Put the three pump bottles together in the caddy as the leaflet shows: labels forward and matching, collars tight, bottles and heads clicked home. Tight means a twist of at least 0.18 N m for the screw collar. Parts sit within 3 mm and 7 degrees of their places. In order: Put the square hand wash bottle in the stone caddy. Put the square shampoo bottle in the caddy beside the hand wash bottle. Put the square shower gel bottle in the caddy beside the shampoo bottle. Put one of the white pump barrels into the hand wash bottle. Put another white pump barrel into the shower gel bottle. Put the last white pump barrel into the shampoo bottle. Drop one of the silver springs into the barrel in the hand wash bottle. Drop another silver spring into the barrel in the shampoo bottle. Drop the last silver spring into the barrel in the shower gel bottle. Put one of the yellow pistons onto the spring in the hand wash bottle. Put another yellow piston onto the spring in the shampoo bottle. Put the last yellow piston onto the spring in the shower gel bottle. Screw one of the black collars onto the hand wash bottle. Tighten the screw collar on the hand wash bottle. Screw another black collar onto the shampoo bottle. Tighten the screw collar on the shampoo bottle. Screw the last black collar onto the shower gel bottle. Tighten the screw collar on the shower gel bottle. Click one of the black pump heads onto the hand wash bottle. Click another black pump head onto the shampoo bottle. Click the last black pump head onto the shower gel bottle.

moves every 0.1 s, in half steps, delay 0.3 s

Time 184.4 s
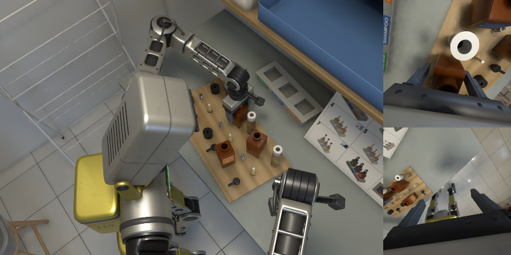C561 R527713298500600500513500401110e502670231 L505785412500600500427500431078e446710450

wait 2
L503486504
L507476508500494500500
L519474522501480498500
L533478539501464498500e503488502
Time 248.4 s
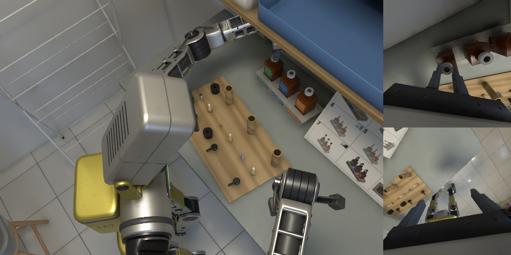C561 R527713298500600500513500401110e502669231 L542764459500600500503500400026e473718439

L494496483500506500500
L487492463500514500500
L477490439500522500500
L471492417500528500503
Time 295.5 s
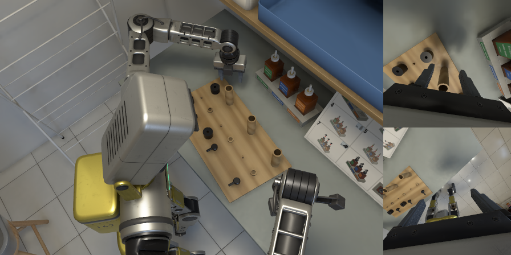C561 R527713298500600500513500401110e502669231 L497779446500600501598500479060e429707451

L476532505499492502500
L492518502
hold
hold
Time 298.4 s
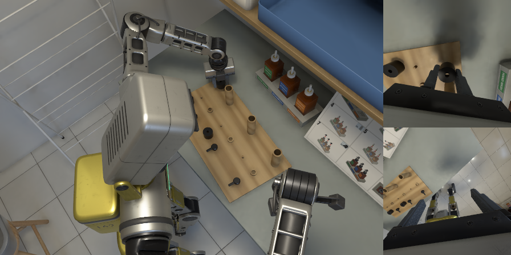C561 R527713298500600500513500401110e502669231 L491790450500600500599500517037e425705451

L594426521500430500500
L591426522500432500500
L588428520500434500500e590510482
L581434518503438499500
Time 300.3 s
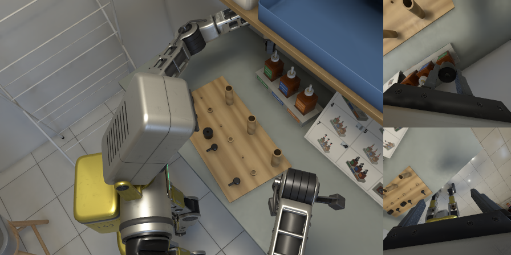C561 R527713298500600500513500401110e502669231 L537753460500600500523501597037e469713442

L510538499
L502540501
L499534502
L499524502
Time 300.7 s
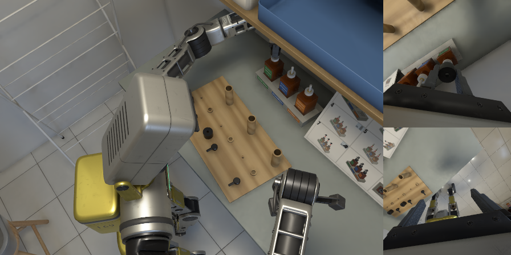C561 R527713298500600500513500401110e502669231 L542759459500600500523500597037e473715439

L500512500
hold
hold
hold
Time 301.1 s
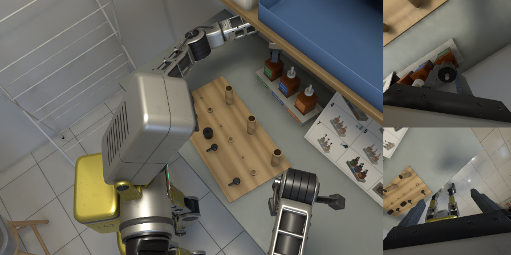C561 R527713298500600500513500401110e502669231 L542765459500600500523500597037e473718439

L500506500
L500514500
L500520500
L500520500500508500500
L500514500502548501500
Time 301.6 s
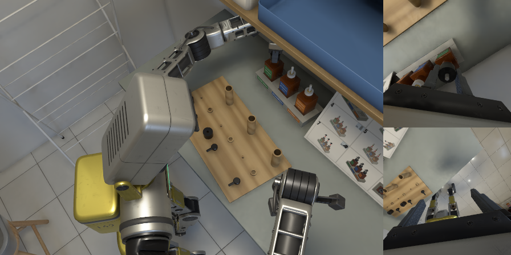C561 R527713298500600500513500401110e502669231 L542766459500600500523500597037e473718439

L500510500500590500500
L499510502500610500500
L499510502500616500500e496496503
L499510502500616500500e498492503
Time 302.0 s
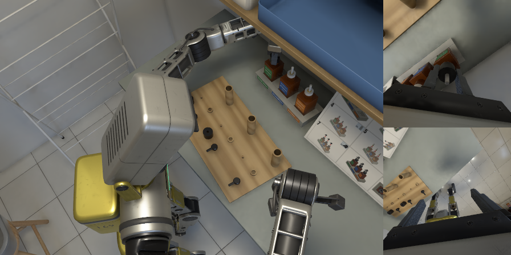C561 R527713298500600500513500401110e502669231 L542768459500600500537500593037e473719439

L499510502500614500500
L501510503500614500500
L501510503500616500500
L501510503501616498500
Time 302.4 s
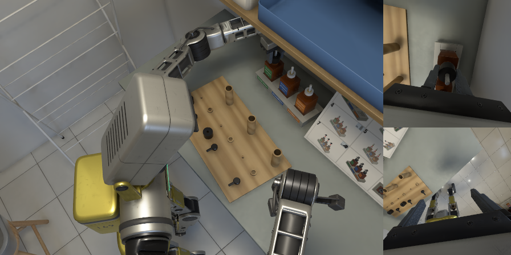C561 R527713298500600500513500401110e502669231 L542768459500600500594500534037e473718439

L501510503501616498500
L502510501500614500500
L502510501500614500500e499494502
L502510501500616500500
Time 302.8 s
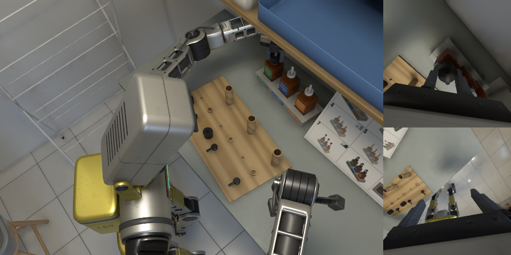C561 R527713298500600500513500401110e502669231 L542768459500600500587500451037e473718439

L502510501500616500500
L502510501500616500500
L502510501500616500500
L502510501500616500500
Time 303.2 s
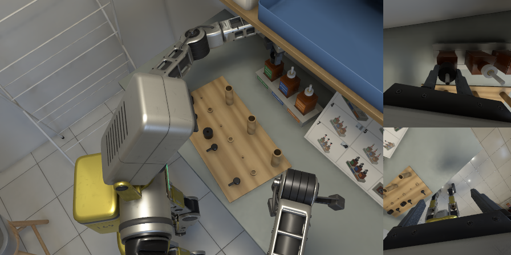C561 R527713298500600500513500401110e502669231 L542769459500600500520500402037e472716439

L503510499500614500500
L503510499500614500500e499492502
L501510498500616500500
L501510498500616500500
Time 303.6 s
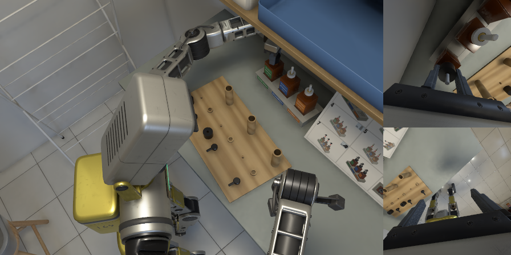C561 R527713298500600500513500401110e502669231 L542769459500600500439500421037e472716439

L501510498500616500500
L500510500500616500500
L500510500500616500500
L500510500500616500500
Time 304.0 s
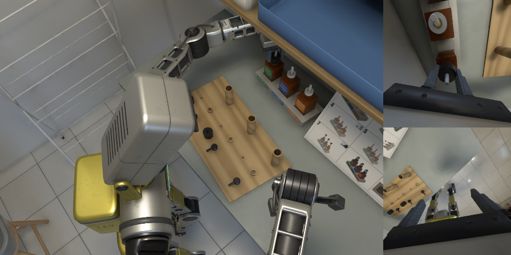C561 R527713298500600500513500401110e502669231 L542769459500600500400500494037e472715440

L500510500500608500511
L500510500500568500500
L500504500500516500500
L501494498500454500500e500494500
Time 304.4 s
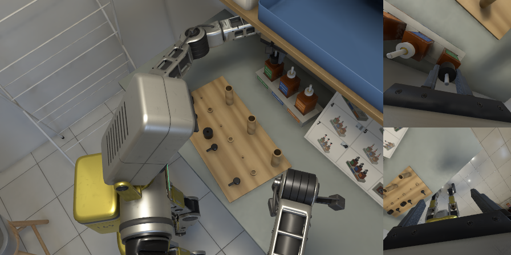C561 R527713298500600500513500401110e502669231 L542769459501600500431500572037e472715440

L500492500500406500500
L500494500500386500500
L500500500500382500500
L500500500500382500500e502496501
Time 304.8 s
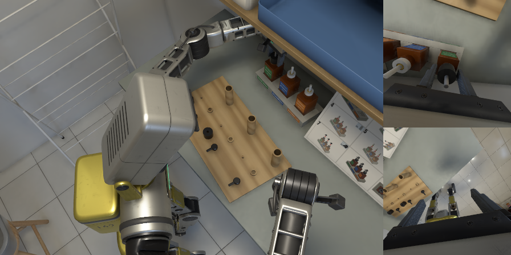C561 R527713298500600500513500401110e502669231 L542770459500600500442500581048e472716440

L500500500500382500500
L500500500500380500500
L498502499500382500500
L500500500500382500500
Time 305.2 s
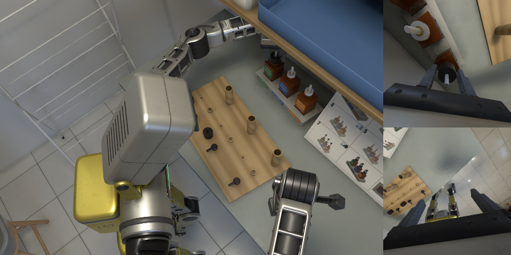C561 R527713298500600500513500401110e502669231 L542769459500600500400500508048e472715440

L500500500500382500500
L500500500500382500500
L500500500500382500500e500498500
L500500500500382500500
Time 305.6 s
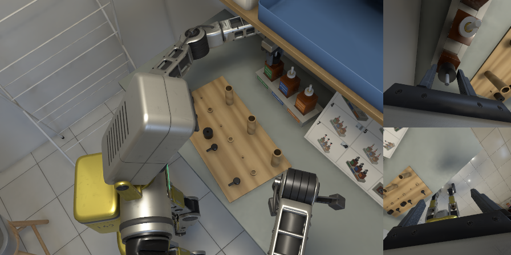C561 R527713298500600500513500401110e502669231 L542769459500600500432501427048e472716440

L500500500500382500500
L500500500498382499500
L500500500498382499500
L500500500500382500500e500500500
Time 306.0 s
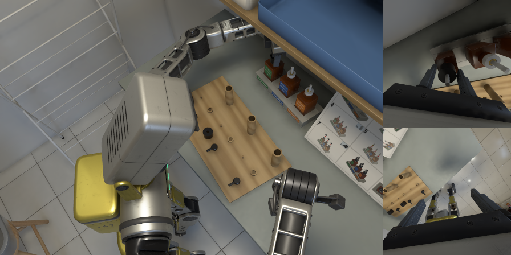C561 R527713298500600500513500401110e502669231 L542769459500600501514501401048e472717440

L500502500500382500500
L500500500500382500500
L500500500500390500475
L500500500500430500500
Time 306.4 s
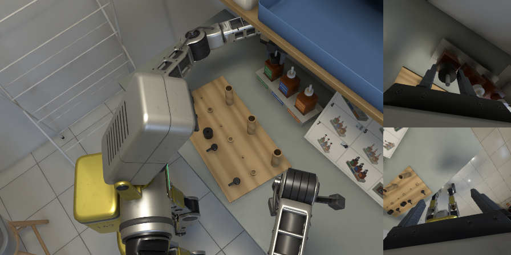C561 R527713298500600500513500401110e502669231 L542769459500600500586500449048e472718439

hold
hold
hold
L500500500500500500500
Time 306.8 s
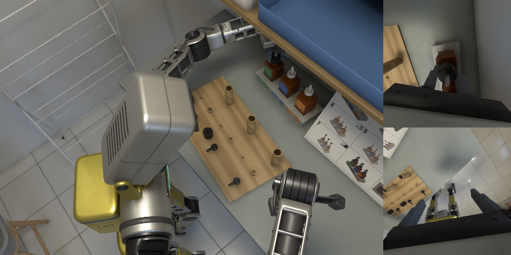C561 R527713298500600500513500401110e502669231 L542769459500600500598500521037e473718439

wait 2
L500504500500550500500
L500508500500600500500e499494502
L500508500500616500500e496492503
L500508500500618500500
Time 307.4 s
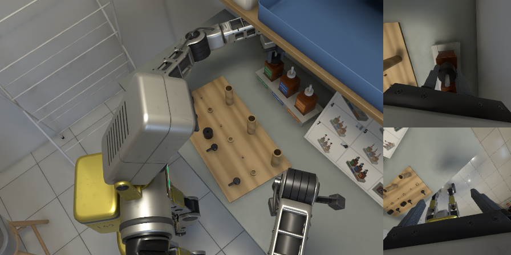C561 R527713298500600500513500401110e502669231 L542769459500600500598500517037e473718439

L500508500500620500500
L500508500500620500500
L500508500500620500500
L500508500500618500500
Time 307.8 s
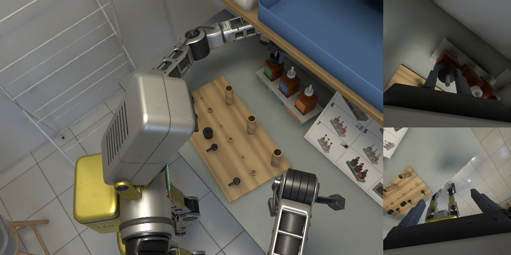C561 R527713298500600500513500401110e502669231 L542769459500600500577500436037e472717439

L500508500500618500500
L500508500500620500500e499494502
L500508500500620500500e496490503
L499508502500620500500
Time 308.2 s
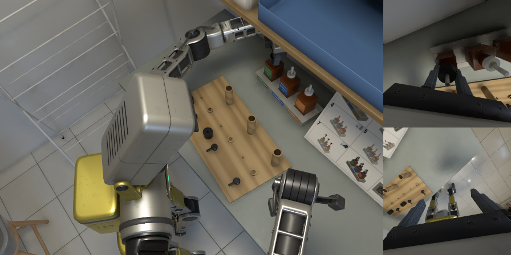C561 R527713298500600500513500401110e502669231 L542769459500600500498500400037e472717439

L499508502500620500500
L500508500500618500500
L500508500500618500500
L500508500500620500500
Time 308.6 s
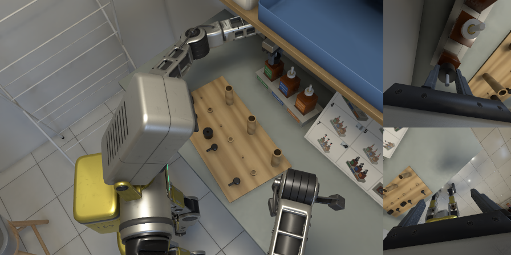C561 R527713298500600500513500401110e502669231 L542769459500600500421500439037e472716440

L499508502500620500500
L499508502500620500500
L500508500500618500500e495496502
L500508500500610500511e495496502
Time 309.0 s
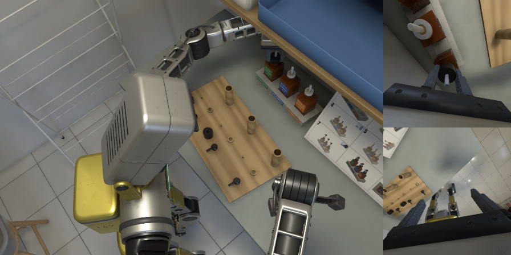C561 R527713298500600500513500401110e502669231 L542770459500600500403500523037e473716439

L500508500500570500500e497500501
L502506501500526500500e498500499
L502500501
L500498500501492498500
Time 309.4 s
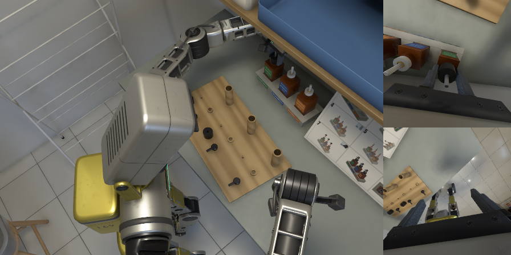C561 R527713298500600500513500401110e502669231 L542770459500600500451500587048e472715440

L500496500500450500500
L500494500500406500500
L501496498500386500500
L500498500500382500500
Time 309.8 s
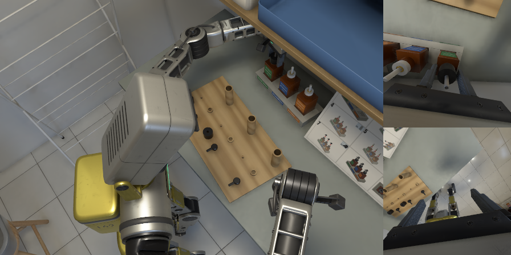C561 R527713298500600500513500401110e502669231 L542770459500600501449500586048e472715440

L500500500500382500500e500498500
L500502500500382500500
L500500500500382500500
L500500500500382500500
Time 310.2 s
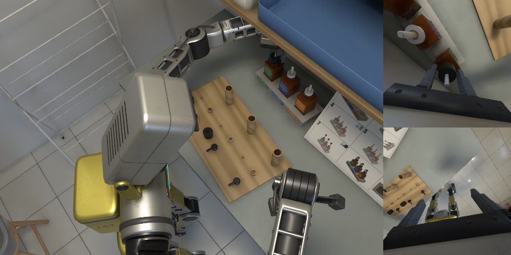C561 R527713298500600500513500401110e502669231 L542770459500600500402500518048e472716440

L500500500500382500500
L500500500500382500500
L500500500500382500500e497496501
L500500500500382500500
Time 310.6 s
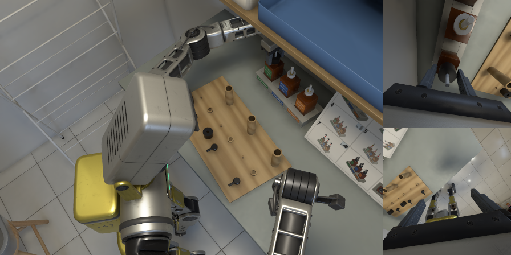C561 R527713298500600500513500401110e502669231 L542770459500600500424500435048e472716439

L500498500500382500500
L500502500500382500500
L500500500500382500500
L498500499500382500500
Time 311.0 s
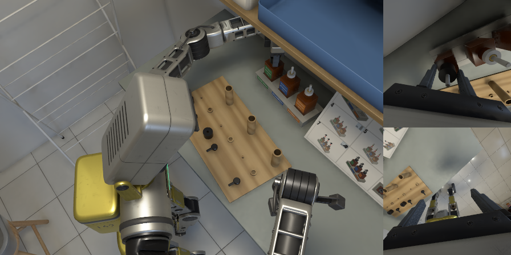C561 R527713298500600500513500401110e502669231 L542770459500600500503500400048e472716440

L500500500500382500500e498502499
L500500500500390500475
L500500500500430500500
hold
